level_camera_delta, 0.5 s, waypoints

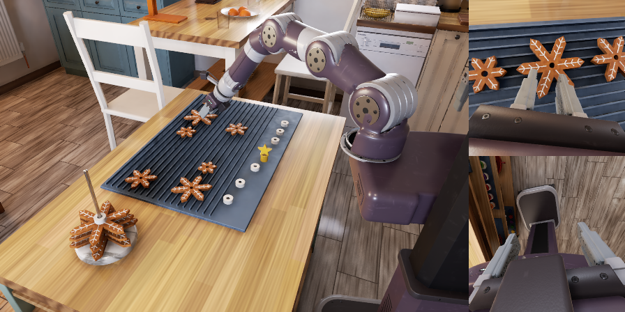R 632 419 796, 0 100 0, 99 0 -14, 94. L -99 631 1143, -48 78 40, 63 -1 77, 31. Base. Camera 693, 0 59 81, 100 -1 0

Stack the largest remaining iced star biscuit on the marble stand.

R500500500 L495523503500501500500 B500500500
